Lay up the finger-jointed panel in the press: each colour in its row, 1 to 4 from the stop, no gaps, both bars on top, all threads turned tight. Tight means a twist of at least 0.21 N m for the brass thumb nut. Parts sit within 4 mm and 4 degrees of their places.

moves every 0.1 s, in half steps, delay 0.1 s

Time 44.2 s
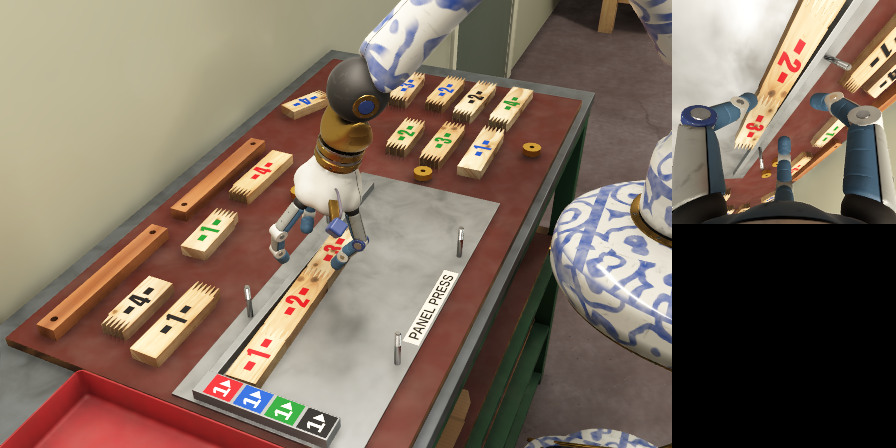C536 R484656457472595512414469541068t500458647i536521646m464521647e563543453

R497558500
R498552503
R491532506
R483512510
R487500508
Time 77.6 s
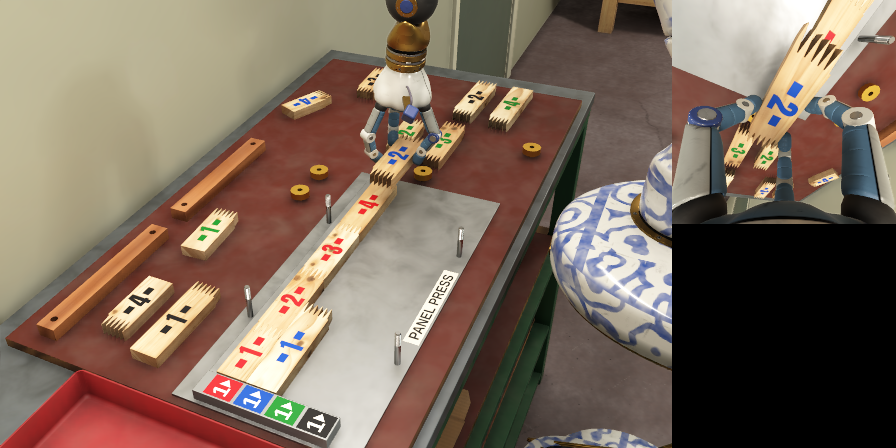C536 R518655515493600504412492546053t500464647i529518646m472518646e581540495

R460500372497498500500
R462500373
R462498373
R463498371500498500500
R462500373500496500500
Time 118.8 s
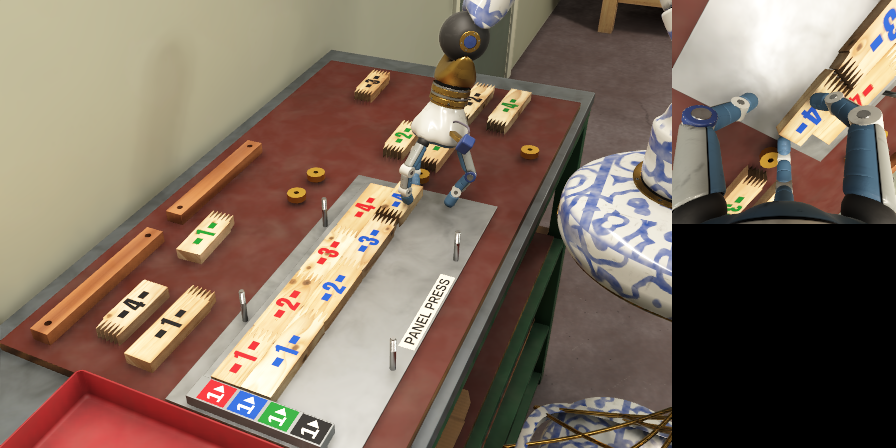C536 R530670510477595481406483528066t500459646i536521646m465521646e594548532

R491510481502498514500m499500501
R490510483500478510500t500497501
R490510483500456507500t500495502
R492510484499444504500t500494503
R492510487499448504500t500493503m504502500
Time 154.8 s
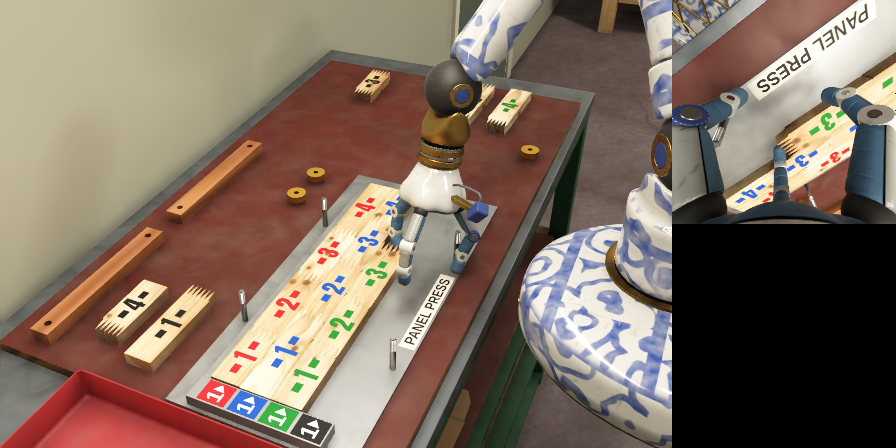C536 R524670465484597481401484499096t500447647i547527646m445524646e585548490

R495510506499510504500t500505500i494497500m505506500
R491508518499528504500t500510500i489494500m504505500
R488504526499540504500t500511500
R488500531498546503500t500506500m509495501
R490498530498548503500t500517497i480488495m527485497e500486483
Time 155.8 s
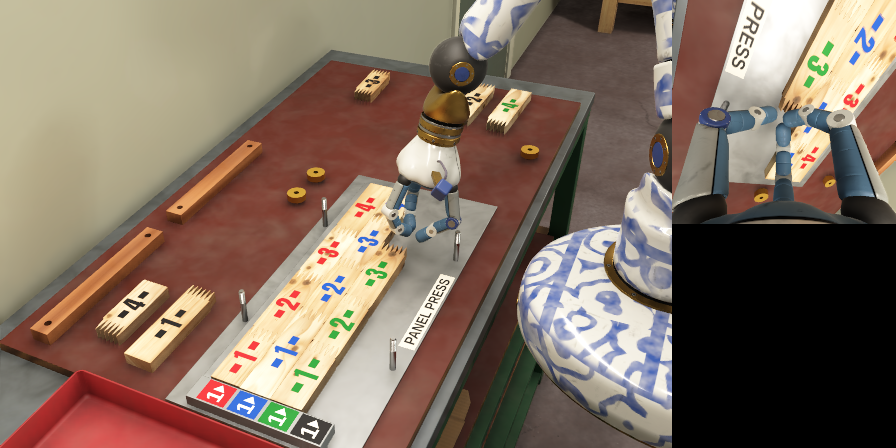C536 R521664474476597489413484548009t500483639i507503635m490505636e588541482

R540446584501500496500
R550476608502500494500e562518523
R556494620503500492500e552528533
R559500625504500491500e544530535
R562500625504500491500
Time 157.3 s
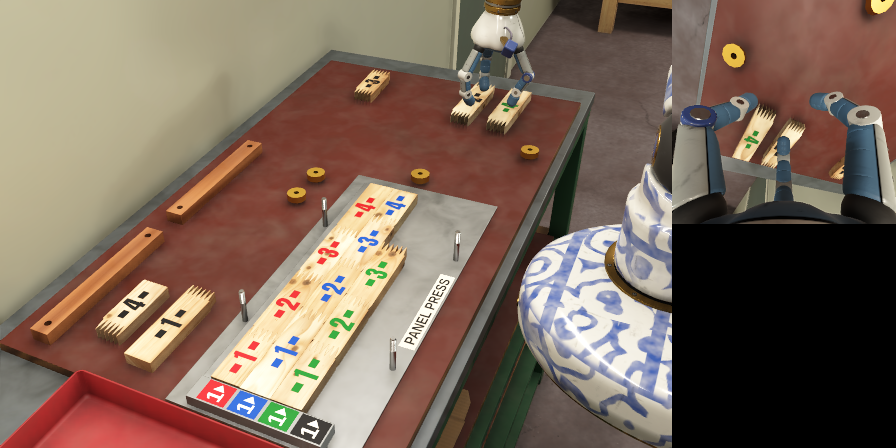C536 R564652563494600497413497548068t500458646i536520646m463521646e614564502

R559502625506500492500
R549514603506500492500
R531534565
R516532532
R506518512502500497500
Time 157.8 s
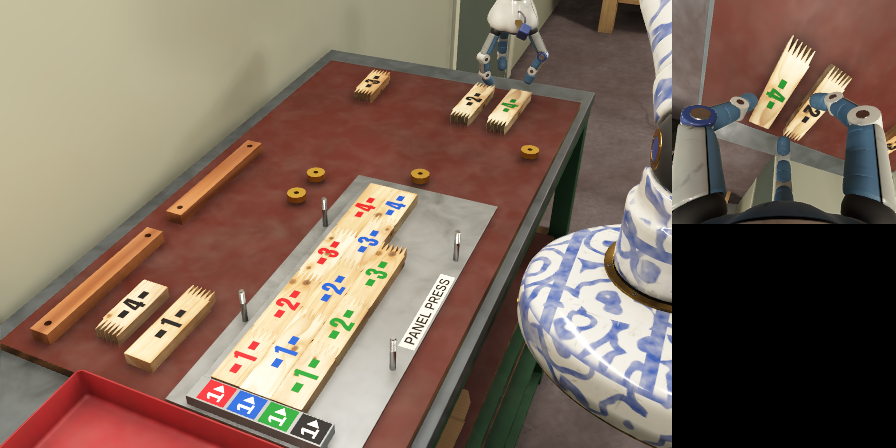C536 R576656588499600500413500549068t500458646i536520646m463521646e607581513

hold
hold
R500506500
R500530500
R500554500
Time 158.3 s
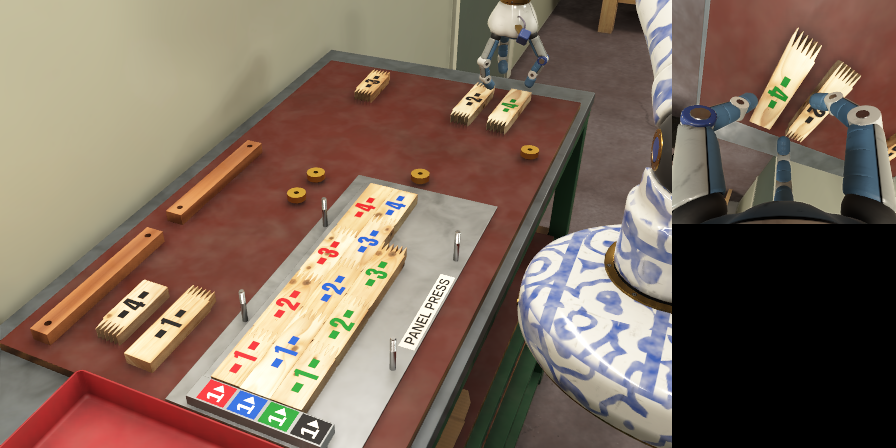C536 R576658589501600501413500549068t500458646i536520646m463521646e606583513

R500558500
R500546500
R500536500
R500532500
R500520500
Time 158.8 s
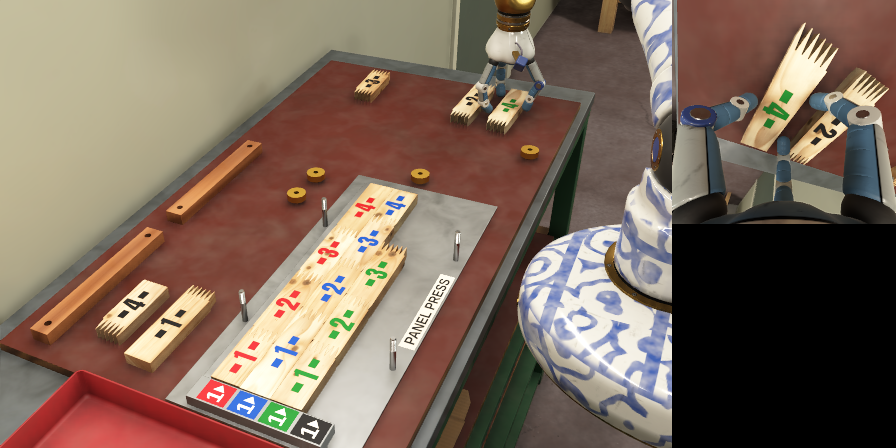C536 R577671589501600500413500549068t500458646i536520646m463521646e606589515

hold
hold
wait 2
Rt500505500i496498500m504498500
hold
Ri496498500m504498500
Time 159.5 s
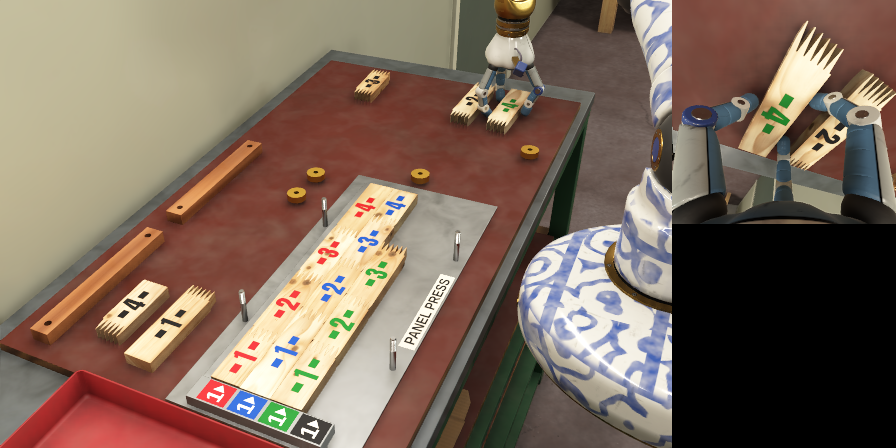C536 R577673589501600501413500549064t500461646i534520646m465520646e606590515

Rt500505500i496498500m504498500
Rt500499500i496498500m504498500
Rt500499500i500499500m504498500
Rt500503499i497498499m503498499
Rt500508499i493496498m506496498
R500484500
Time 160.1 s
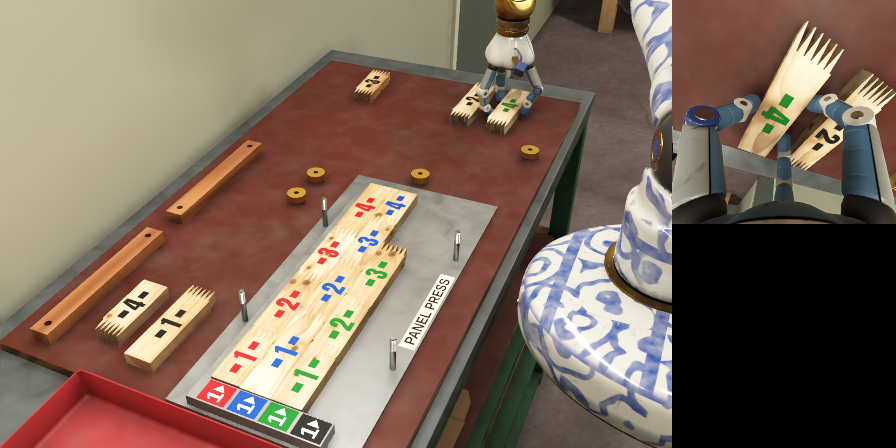C536 R577673589501600501413500549056t500462646i530518646m470518646e606590515

R498456499i494495499
R498430499m505496499e503472492
R500418500
R503432500t500507498
R501464498
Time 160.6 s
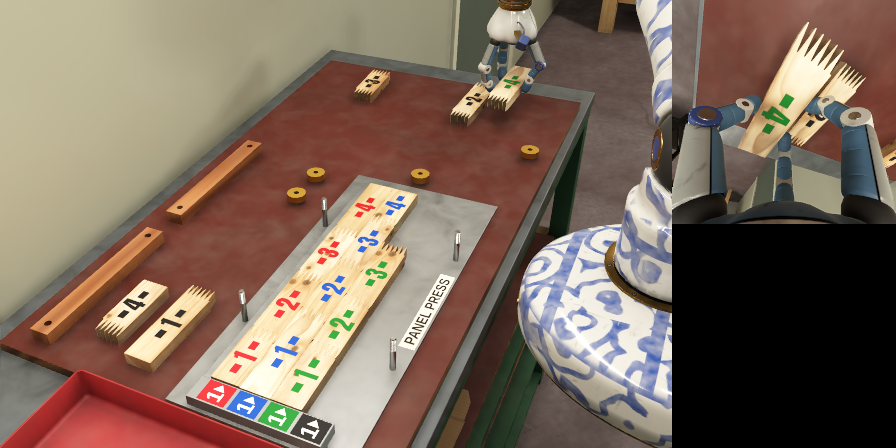C536 R576658589501600501413500549053t500463647i528518646m472517646e606585514

hold
hold
R476500458
R455498412499500502500
R444496384499498502500e535422459
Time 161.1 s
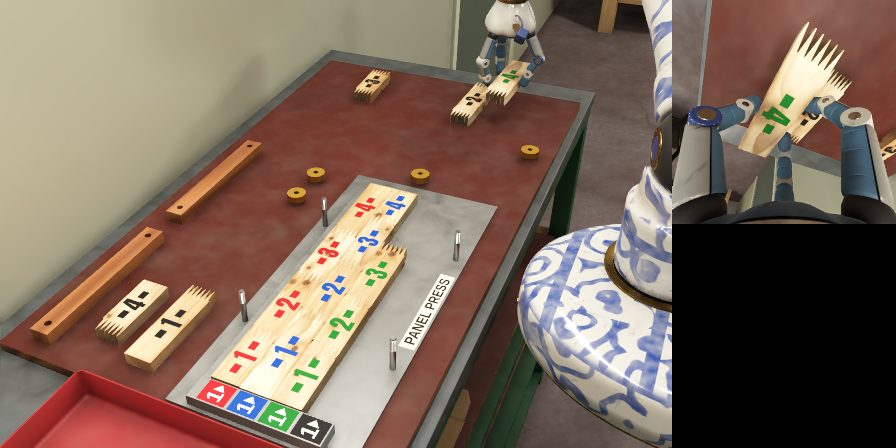C536 R573656583501600501413500549053t500464647i528518647m472518646e607580512

R441498377e524428458
R438498375499498502500e509432457
R436496374499498502500e496438458
R438498375497496500500e487444461
R438498375e480448463
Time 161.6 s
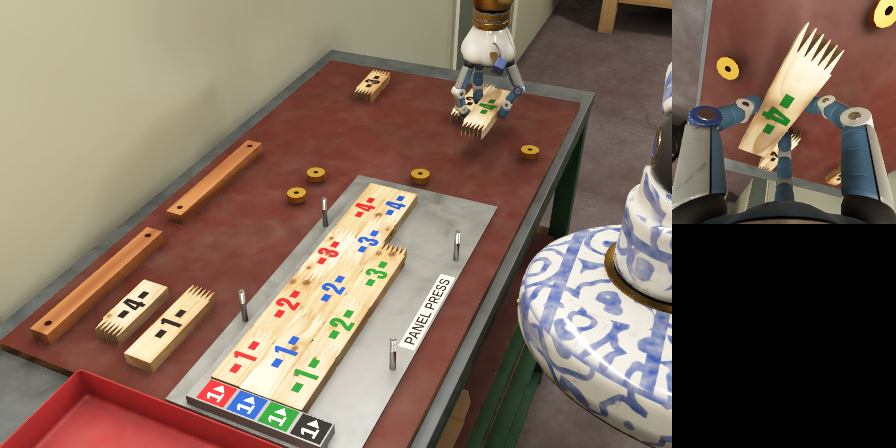C536 R558656552500600501412499547053t500464647i528518647m472518646e611561501

R436498374e476452465
R436498374499498502500i496495498m503495499e470458466
R436498374e466462465
R436498374496498502500
R438498375496496502500
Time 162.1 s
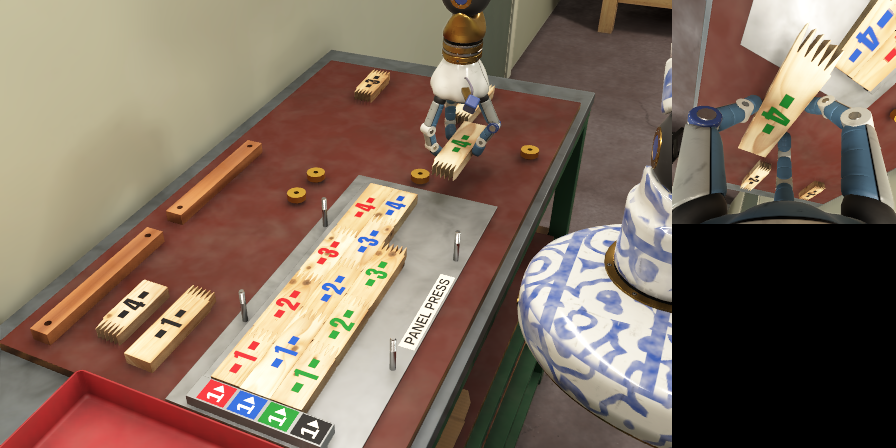C536 R542655519499600501411499546053t500464647i528517646m471517646e604548491

R440502379
R453526406
R469552438e455514514
R484560471i497495499e464526528
R494554488e473526527
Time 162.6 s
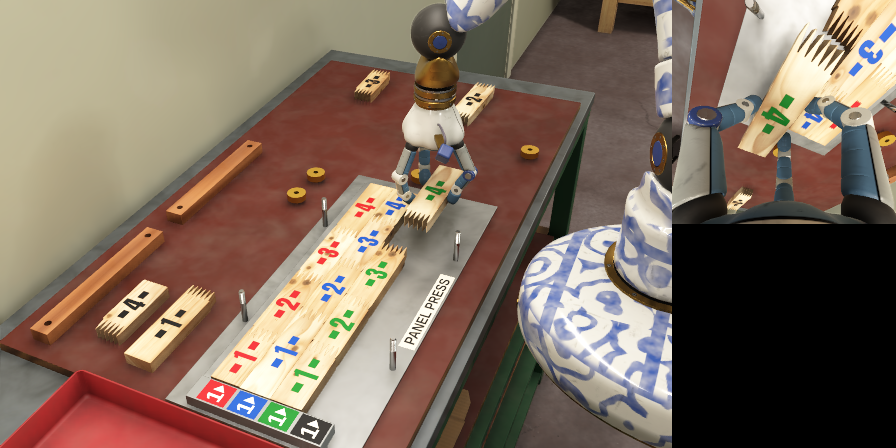C536 R530663496499600500410499544053t500464647i528517646m471517646e591544486

R500544497e479522522
R500536500e484518515
R500520500
R500506500
R500500500
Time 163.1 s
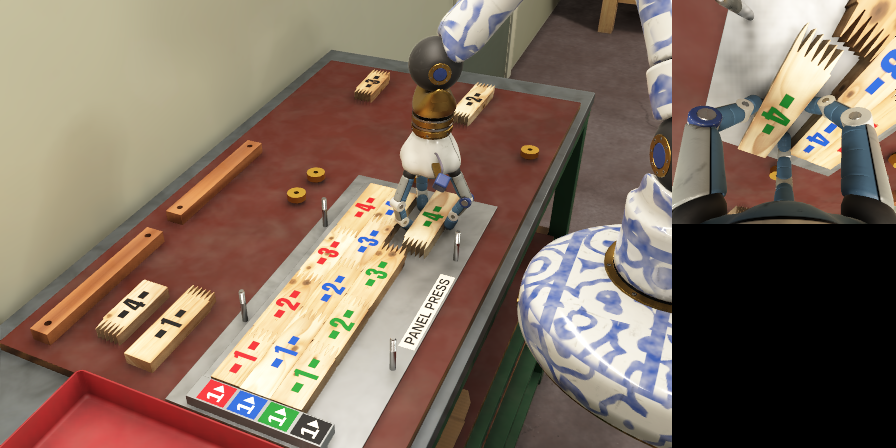C536 R530672495499600499410499544053t500464647i528517646m471517646e586550492

hold
hold
hold
R500500500502500504500t500503499i499497499m502498499
R500498500504500508500t500501500i499500500m501500500
R503494500509500514500t500499500i501501500m499501500
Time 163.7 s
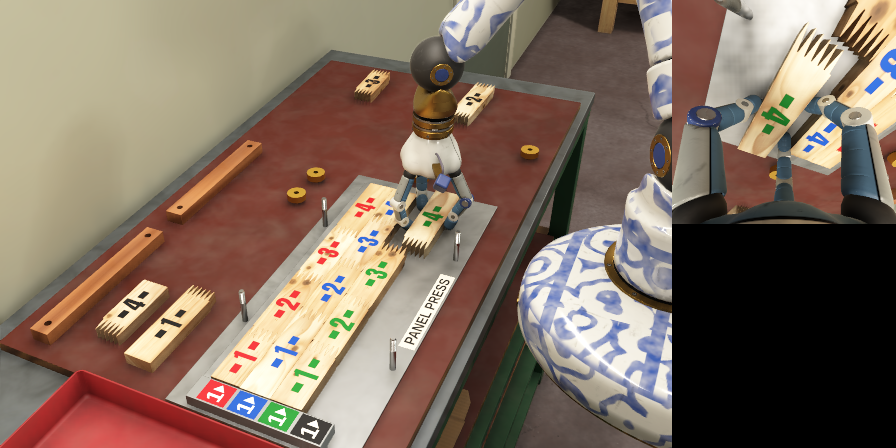C536 R529672495497600500410497544053t500463646i529517646m471517646e586549491

R504492501513500522500t500499500i502501500m498501500
R506490499514502525500t500498500i503501500m497501500
R501490498512502524500t500498500
R492494501509500519500
R482496507505500514500i502501500m498501500
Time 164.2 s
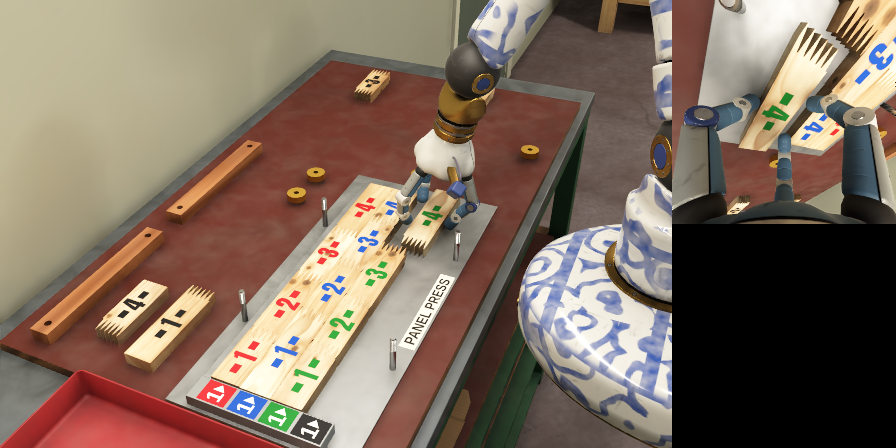C536 R529669496479597511413476544059t500460647i531519646m469519646e586541481

R477496511505500511500t500501500
R477496511504500508500
R485496507504500505500
hold
hold
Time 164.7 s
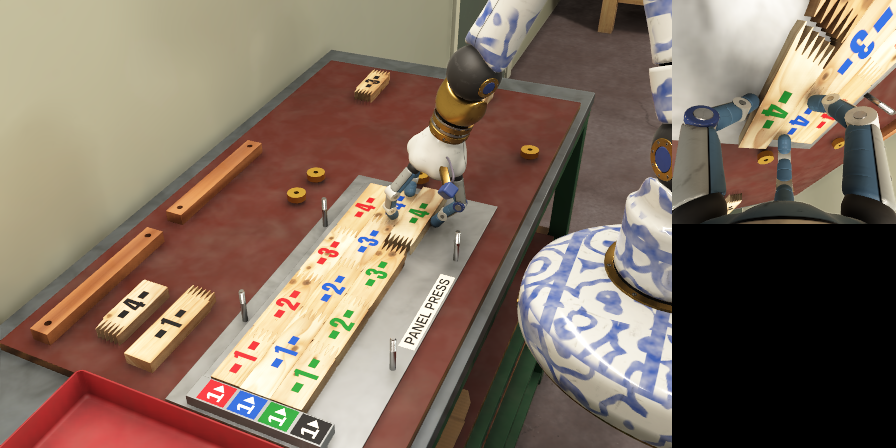C536 R525669498471595515416468543062t500460647i533520646m467520646e582539477

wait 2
Rt500502500
R508500509497496498500t500499499i503501500m497501500
R524498518488488493500
R541494525479482492500t500498499i503501500
R553488529470478493500t500499500
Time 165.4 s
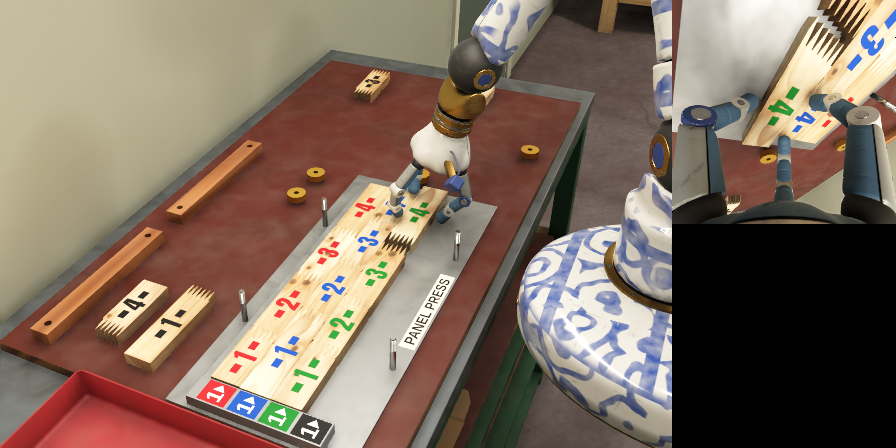C536 R528669500474596508412473540066t500459646i535521646m465520646e588542482

R553486529468474494500
R547488527470476493500
R535500520478482496500
R519520511
R506530502497498500500
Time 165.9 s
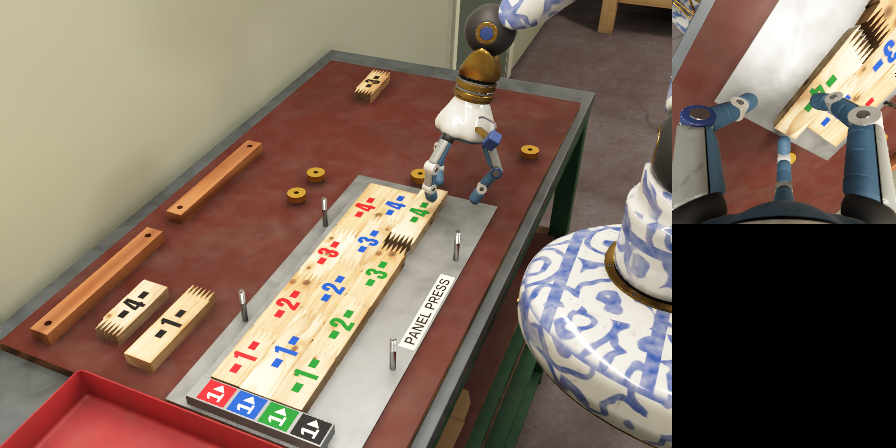C536 R539667505479596481405485528067t500458646i536521646m464521646e616559499

R497524490502500507500
R492514484503502512500
R493508482502502514500
R491510481501492513500t500499501
R492510484500470510500t500497502e520536517
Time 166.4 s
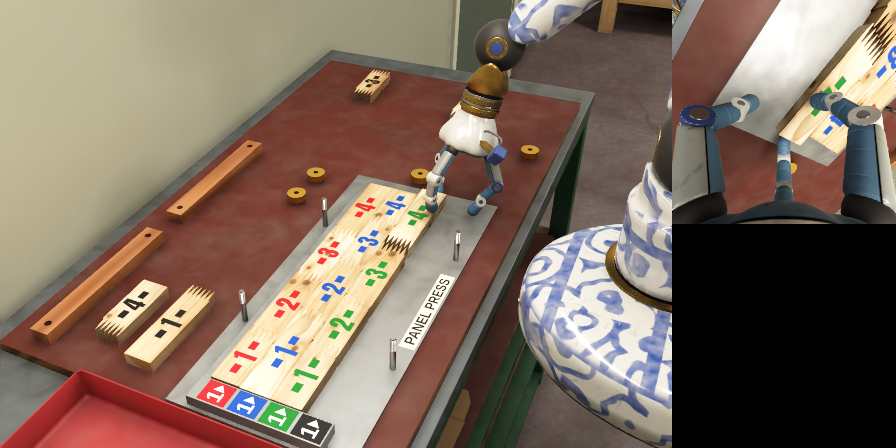C536 R539671503473594482406478528066t500461645i536521646m464521646e618561500

R492510484499452504500e514550528
R492510484499444504500t500495503
R492512487499452504500t500494503m504502501
R494512491499472504500t500493502m505502501
Rt500493502
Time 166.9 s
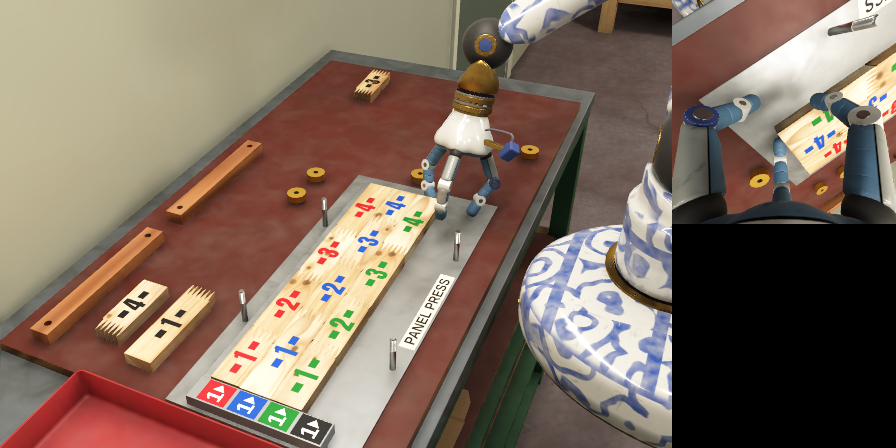C536 R538670499480594472403477492068t500461646i536521646m457516646e620569504

Rt500492502m510507501
Rt500492502m511508501
R496512502498502503500t500491502m512508500
R497510510497518500500m513509500
R497508518497532500500t500490502m513509500
R499504522497538500500t500489502m510508500
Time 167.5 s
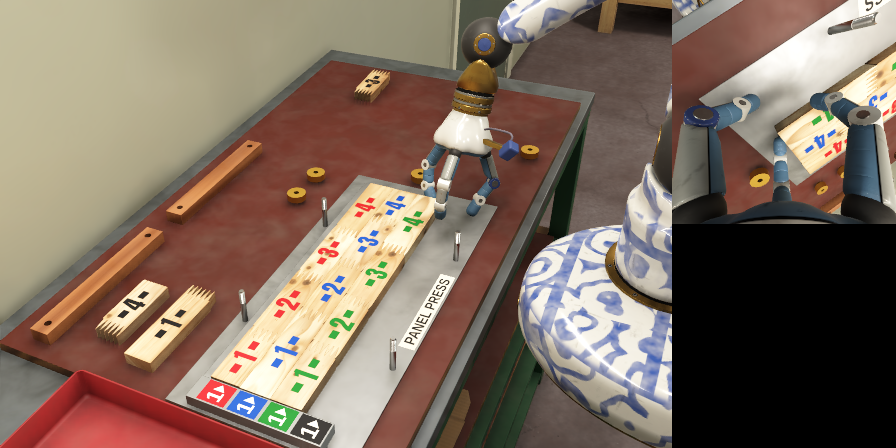C536 R538670500479594472403477494067t500461646i536521646m459517647e619569504

R501502526497538500500
R504502525497538500500t500491501m499500500e509488492
R505486521498532499500m494496500e512484487
R502452511500518500500t500495500m494496500
R486428495t500503499m496497500
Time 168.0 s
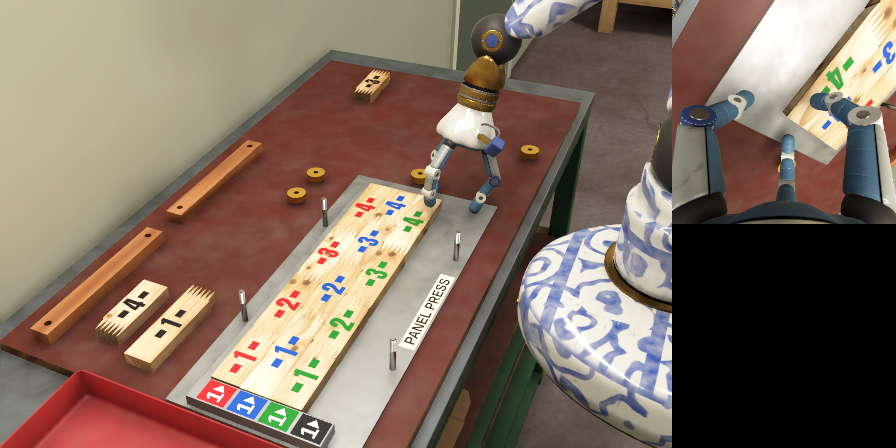C536 R538669506473594478407480530071t500452648i536521646m468524647e620564501

R454432468502502497500t500507499m498499500
R417454447503504492500
R395480430504504491500t500504499e390464494
R388496426506506492500e379476496
R388502426506506492500t500501500
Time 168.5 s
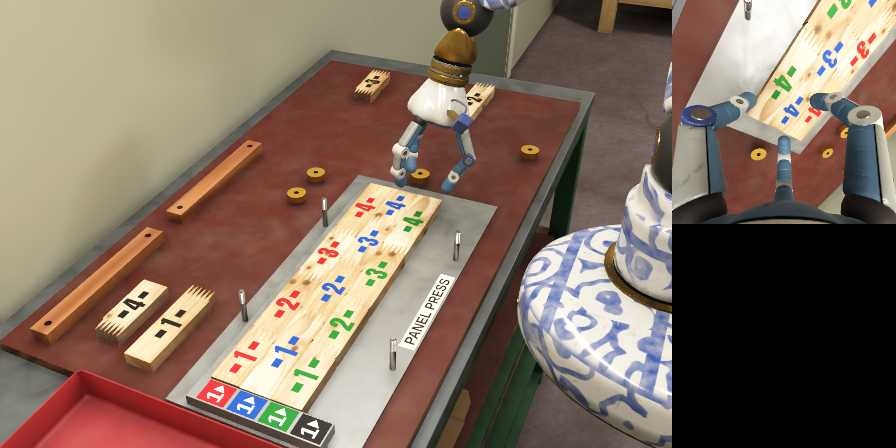C536 R524656497476595482407483534068t500457647i536521646m464521647e607554496

R387502424506506492500
R387502424506504492500
R387500424506504492500e377512472
R387502424506506492500e379524468
R387502424506506492500e381530462
